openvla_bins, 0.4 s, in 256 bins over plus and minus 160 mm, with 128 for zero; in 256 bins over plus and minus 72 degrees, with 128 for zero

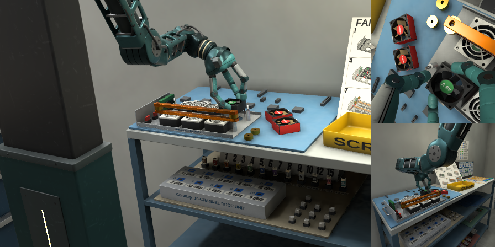R 154 -73 1545, 49 87 5, -69 35 63, 48, tips 0 -13 152, 37 21 154, -36 21 154. Base. Camera 1444, -11 -93 -35

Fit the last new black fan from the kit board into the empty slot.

128 130 129 128 128 128 57 128 128 128 128 128 128 128 128 128 128 128 128
